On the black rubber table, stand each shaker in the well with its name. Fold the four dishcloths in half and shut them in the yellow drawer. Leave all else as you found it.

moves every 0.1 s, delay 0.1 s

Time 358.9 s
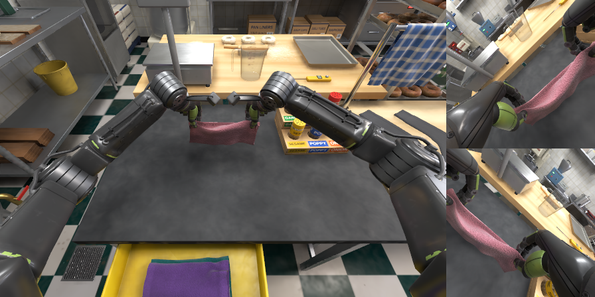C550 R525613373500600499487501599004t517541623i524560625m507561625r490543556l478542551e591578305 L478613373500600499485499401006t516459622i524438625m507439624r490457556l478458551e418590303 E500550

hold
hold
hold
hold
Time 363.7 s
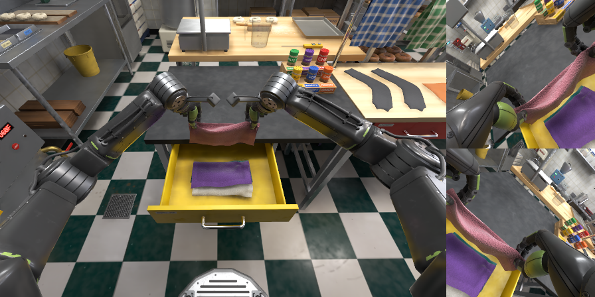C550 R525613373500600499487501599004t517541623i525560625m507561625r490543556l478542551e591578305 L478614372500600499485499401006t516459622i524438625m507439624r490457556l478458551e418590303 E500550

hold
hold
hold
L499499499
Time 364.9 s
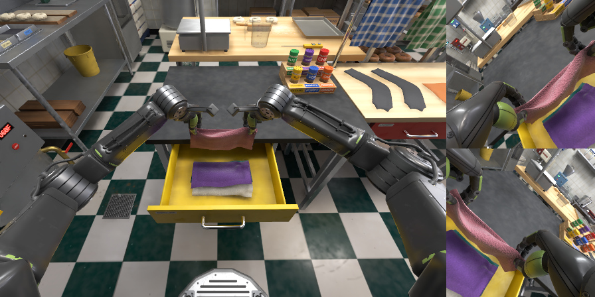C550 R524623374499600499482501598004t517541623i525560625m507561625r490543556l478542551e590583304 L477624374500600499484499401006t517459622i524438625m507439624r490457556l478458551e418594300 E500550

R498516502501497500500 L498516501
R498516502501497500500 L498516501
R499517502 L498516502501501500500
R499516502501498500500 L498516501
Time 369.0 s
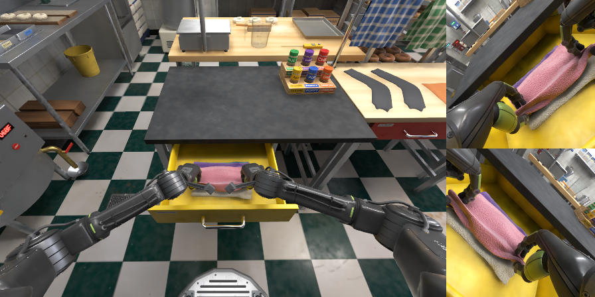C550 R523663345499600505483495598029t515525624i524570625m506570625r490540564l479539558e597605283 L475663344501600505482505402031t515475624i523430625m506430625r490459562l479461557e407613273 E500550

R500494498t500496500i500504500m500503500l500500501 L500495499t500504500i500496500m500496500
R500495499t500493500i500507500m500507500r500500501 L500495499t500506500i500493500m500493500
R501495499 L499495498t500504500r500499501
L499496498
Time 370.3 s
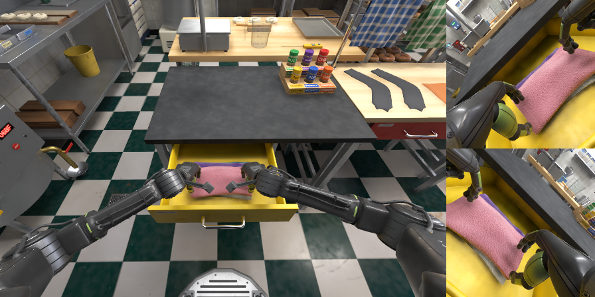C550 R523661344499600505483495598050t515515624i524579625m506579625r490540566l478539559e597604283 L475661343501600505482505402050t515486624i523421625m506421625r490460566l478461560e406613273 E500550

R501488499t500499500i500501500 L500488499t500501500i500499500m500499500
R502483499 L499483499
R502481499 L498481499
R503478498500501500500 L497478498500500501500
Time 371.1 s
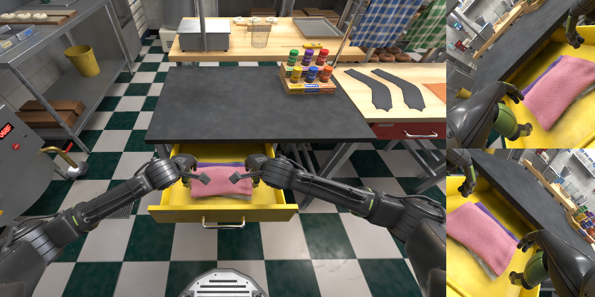C550 R526645342499600504485496599051t515514624i524580625m506580625r490540566l478539559e602599285 L472645341500600504484504401051t515486624i523420625m506420625r490460566l478461560e402608276 E500550

R506480493498501499500 L494479492498499500500
R506482493498501499500 L494482494498499500500
R505484494e505491503 L495484495498499500500
R504486495499501500500e504492503 L496486495
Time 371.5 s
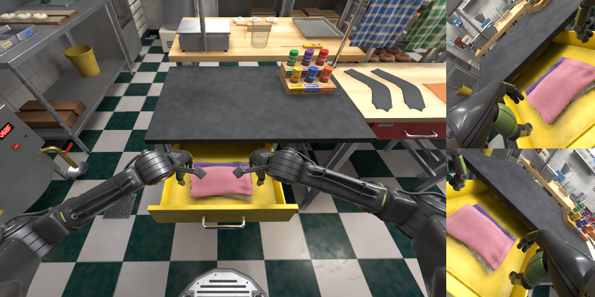C550 R529637340500600501486499599051t515514624i524580625m506580625r490540566l478539559e604595286 L470638339500600501485501401051t515486624i523420625m506420625r490460566l478461560e400605277 E500550

R503489496e503494502 L496489495499499501500
R501493497 L498493497
hold
hold
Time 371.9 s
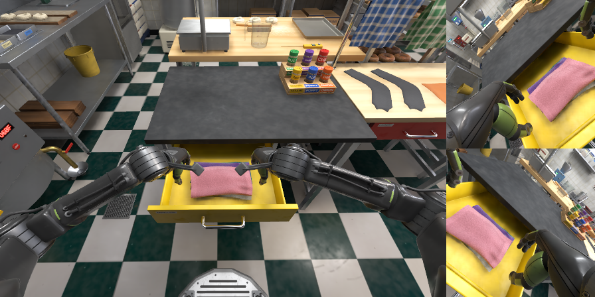C550 R530634339500600501487499599051t515514624i524580625m506580625r490540566l478539559e605594286 L469635338499600500486500401051t515486624i523420625m506420625r490460566l478461560e399604277 E500550

hold
R499499492500501500500t500504500i500498500m500498500 L492498500
R497500485501502500500t501509500i500496500m500496500r500500498l501500498 L482497501500499500500
R496500479502502500500t500503500i500499500m500499500r500501500l501500500 L475497501500498499500
R495500475502502500500t501509499i500495500m500495499r500500498l500500499 L472496502500498499500
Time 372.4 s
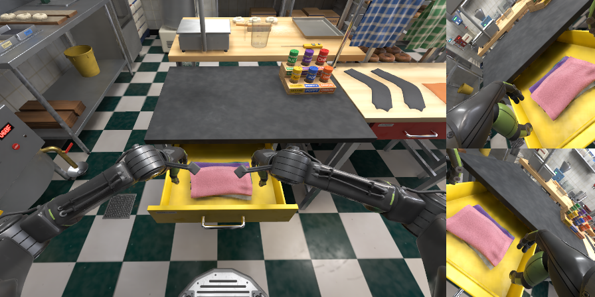C550 R529634335500600502489498599043t515519624i524577625m506577625r490540565l479539558e605595284 L464634338500600500487500401051t515486624i523420625m506420625r490460566l478461560e395602274 E500550

R495500474501503500500t500501500i500499500m500499500r500500501l500500501 L470495503500498500500
R494501474501503500500t500508499i500495499m500495499r500500499l500500499 L469495503500498500500
R492502475502502500500t499499500i500499500m500500501r500500501l500500501 L469496503500498500500
R490503475503502500500t500506499i500496500m500497500r500500499l500500499 L469497503500498500500
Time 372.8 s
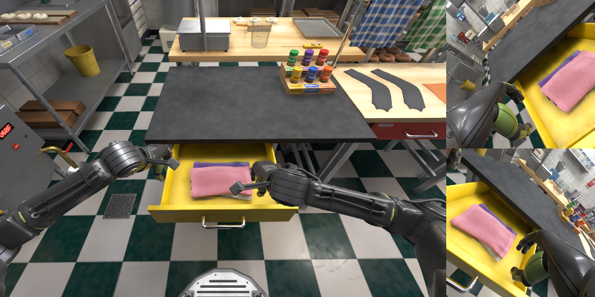C550 R526635323499600504493496600034t515525624i524573625m506574625r490540565l479539558e604600282 L449633340500600500490500401051t515486624i523420625m506420625r490460566l478461560e387596269 E500550

R485504477504503500500t500498501m500497501r500500501l500500501e484515501 L469498503500497500500
R480506479505503500500t500503500i500498500m500497500 L469498502500496500500
R477508480506503500500t500498501i500498500m500497500 L469498502500496500500
R476508480507503500500t500505499i500497500m500497499r500500499 L469498503500497500500e486482488
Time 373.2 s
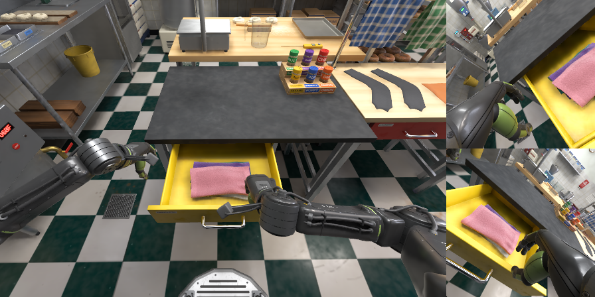C550 R519637315499599511497489599031t515526624i524571625m506571625r490540566l478539559e595607282 L437632341500600500494500400051t515486624i523420625m506420625r490460566l478461560e380590263 E500550

R477509480507502500500t500499500m500498500r500500501 L470499503500497500500e487482488
R478511481506502500500t500506499m500497499r500500499 L471499502501496500500
R480516484506502500500t500498500i500501500m500501500r500500501 L473499501
R482520488507501500500t500498501i500500501m500500501 L475499500
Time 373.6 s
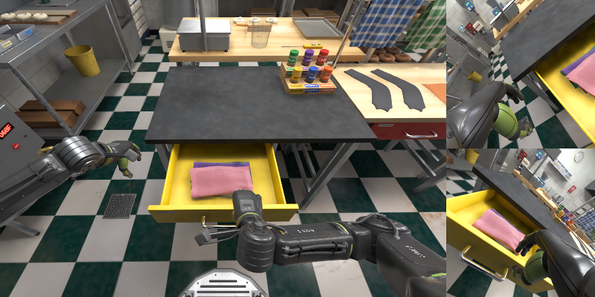C550 R509642307500598520500480598025t515528623i524568625m506568625r490540565l478539559e584616280 L424633343500600500499500400051t515486624i523420625m506420625r490460566l478461560e375583258 E500550

R486522491508500500500m500501501e486510494 L476500500
R488523492508499500500i500499500e488508494 L479500499
R489521494507500500500e489507494 L482500499
R491518494505500500500 L485500499
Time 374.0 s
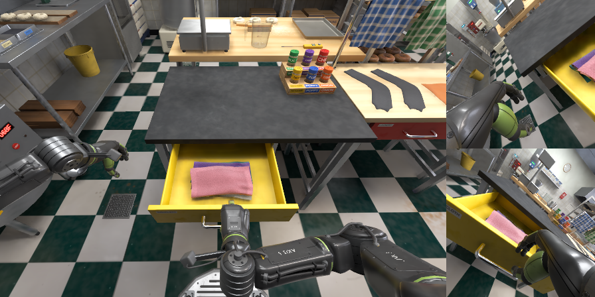C550 R503651304500595531500469595028t515525625i524568626m506569626r490540566l478539559e578620277 L414633343500600500499500400051t515486624i523420625m506420625r490460566l478461560e373577254 E500550

R492515495504500500500 L487500499
R494512496504500500500 L490499499
R497506497 L494499499
R500501499
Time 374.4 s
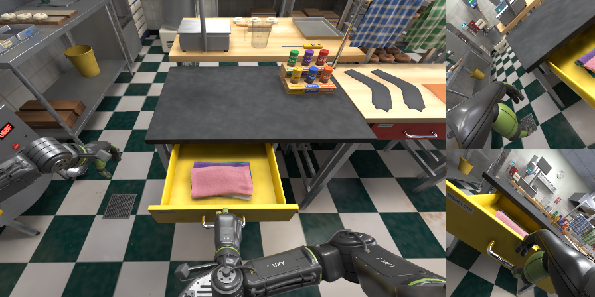C550 R499658303501593537501463593028t515525625i524568625m506569626r490540566l478539559e575622275 L409634343500600500499500400051t515486624i523420625m506420625r490460566l478461560e372575252 E500550

hold
hold
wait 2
L502498500
R502499500
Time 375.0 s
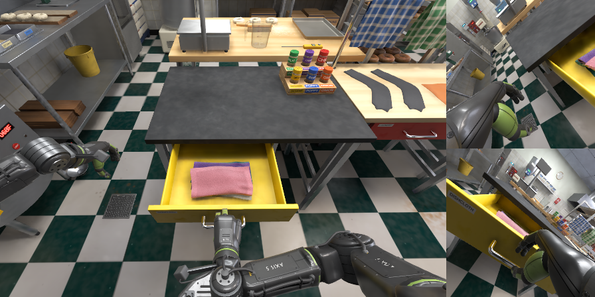C550 R499658303501593537501463593028t515525625i524568625m506569626r490540566l478539559e576622275 L409634343500600500499500400051t515486624i523420625m506420625r490460566l478461560e372575252 E500550

hold
L501499499
R500499499
R500500499
R501502500
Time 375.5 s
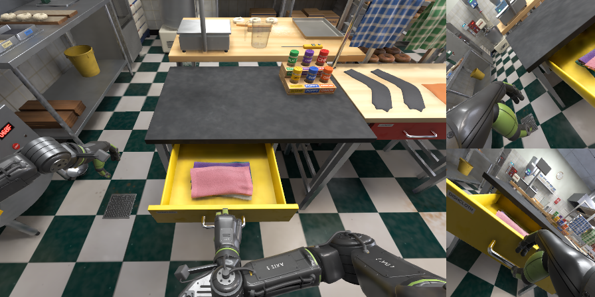C550 R499658303501593537501463593028t515525625i524568625m506569626r490540566l478539559e576622275 L409634343500600500499500400051t515486624i523420625m506420625r490460566l478461560e372575252 E500550

R501504500501500500500
R501504500502500500500
R500504500
R500505501501499501500
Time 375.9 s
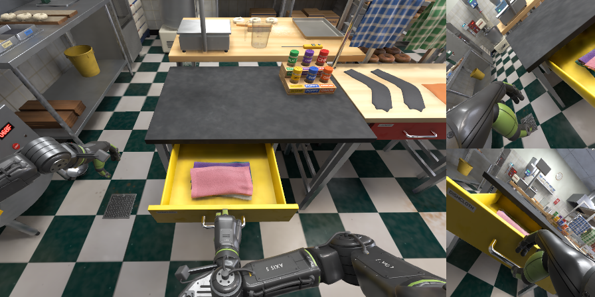C550 R500660303501592539501461592028t515525625i524568625m506569626r490540566l478539559e576622274 L409634343500600500499500400051t515486624i523420625m506420625r490460566l478461560e372575252 E500550

R501505501502500501500
R502505501502500500500
R500505501
R500505501501500500500
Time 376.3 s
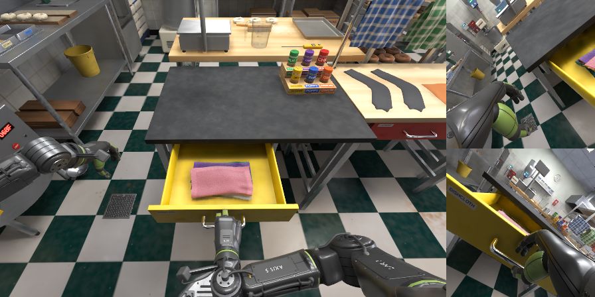C550 R499662304500591540500460591028t515525625i524568625m506569626r490540566l478539559e576622274 L409634343500600500499500400051t515486624i523420625m506420625r490460566l478461560e372575252 E500550

R501504501502500500500
R501504500
R501505500501500500500
R501505501501500500500
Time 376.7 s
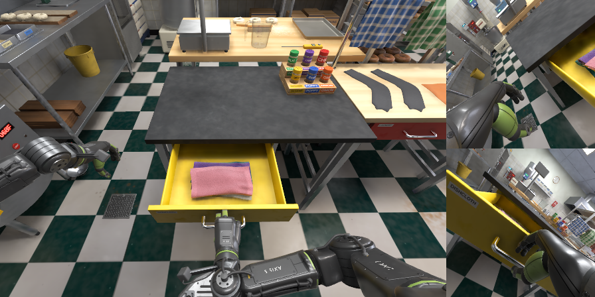C550 R499665305500591542500458591028t515525625i524568625m506569626r490540566l478539559e576623273 L409634343500600500499500400051t515486624i523420625m506420625r490460566l478461560e372575252 E500550

R501505501502500501500
R501505501e498500503
R501505502501500500500e498500503
R500504502501500500500e498500501
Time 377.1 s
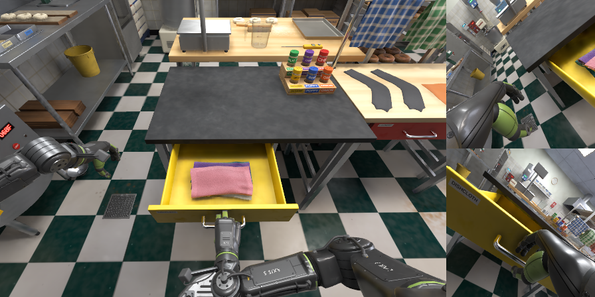C550 R499667305500590544501456590028t515525625i524568625m506568625r490540566l478539559e575623273 L409634344500600500499500400051t515486624i523420625m506420625r490460566l478461560e372575253 E500550

R501505502501500500500
R501505503
R501502502500500500500
R501500502m500503500
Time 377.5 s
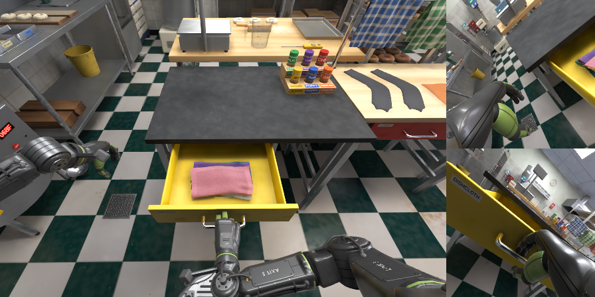C550 R499669306500589546500454589027t515525625i524568625m506567625r490540566l478539559e575623273 L409634344500600500499500400051t515486624i523420625m506420625r490460566l478461560e372575253 E500550

hold
hold
Rt500506500i500495500m500497501
hold
Rt500506500i500495500m500496500
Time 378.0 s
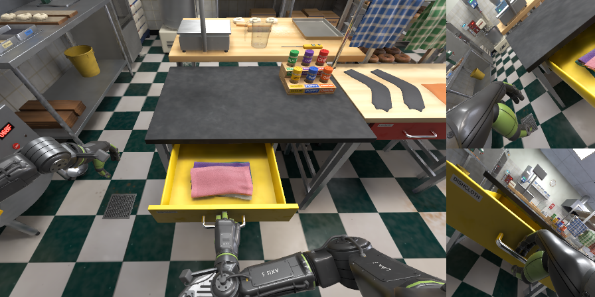C550 R499669306500589546500454589020t515529625i524564625m506564626r490540566l478539559e575623273 L409634344500600500499500400051t515486624i523420625m506420625r490460566l478461560e372575253 E500550

Rt500505500i500495500m500494500
Rt500505500i500495500m500495500
Rt500505500i500495500m500495500
Rt500505500i500494500m500495500
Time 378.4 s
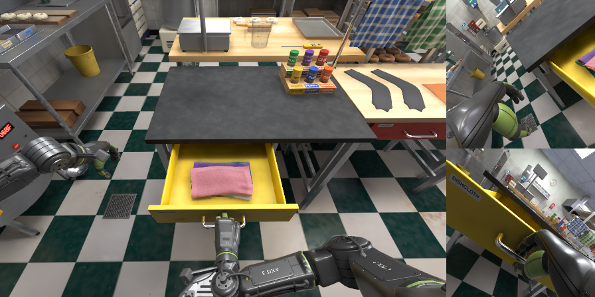C550 R499669306500589546500454589008t515535625i524558626m506558625r490540566l478539559e575623273 L409634343500600500499500400051t515486624i523420625m506420625r490460566l478461560e372575252 E500550

Rt500505500i500494500m500495500
Rt500505500i500494500m500495500
Rt500504498i499497499m500498499
Rt502518492i497491495m500493495r500500498l501500499
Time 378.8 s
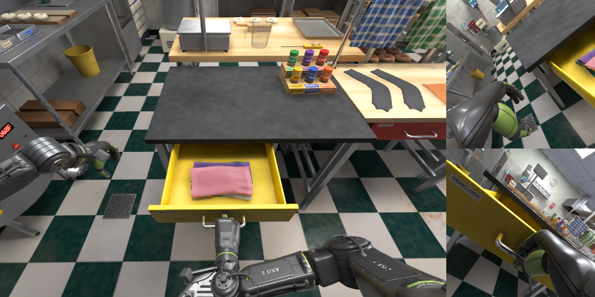C550 R499669306500589545500455589000t515539625i524554626m506553625r490540566l478539559e575623273 L409634343500600500499500400051t515486624i523420625m506420625r490460566l478461560e372575252 E500550

Rt504531484i496485492m499488492r500500497l501500497
Rt504534481i496483491m499486491r500500497
Rr500500497l501500497
Rt504531483m500488493r500500497
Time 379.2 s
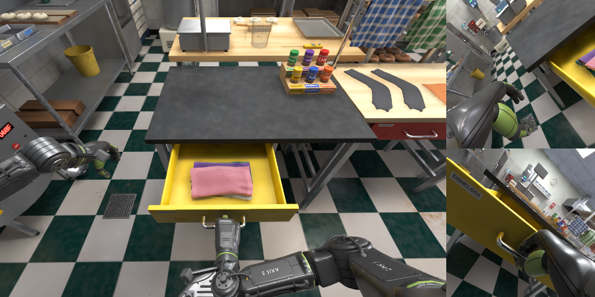C550 R499670306500589545500455589000t516544622i525551624m504549623r490540563l479539556e575623273 L409634343500600500499500400051t515486624i523420625m506420625r490460566l478461560e372575252 E500550

Rt504530484m501490494r500500497l500500498
Rr500500497l500500498
R500495500t504531482i495486493m502490493l500500498
R500495502r500501497l500501498
R501495506
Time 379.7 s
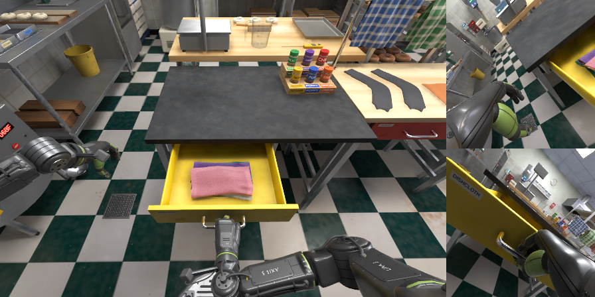C550 R499670306500589545500455589000t515544622i524551624m503548622r490540559l479539553e575623273 L409634343500600500499500400051t515486624i523420625m506420625r490460566l478461560e372575252 E500550

R501494511
R501494516t505531483m501491495r499501499l500501499
R501494521i496487494
R501494523r500501499l500501499
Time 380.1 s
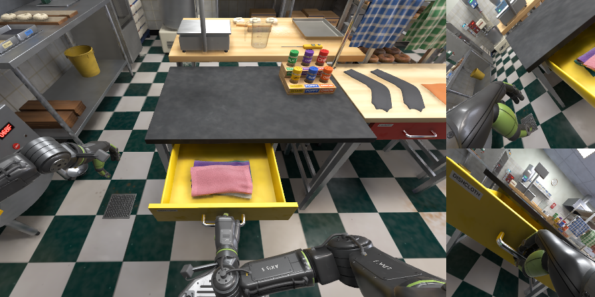C550 R499670310500589545500455589000t516543623i523550623m506547621r490541557l478541552e575622275 L409634344500600500499500400051t515486624i523420625m506420625r490460566l478461560e372575253 E500550

R501494525t504532482i498485493r500501499
R501494526m498492495
R501494527i500485493r500501499
R501494528t504534482
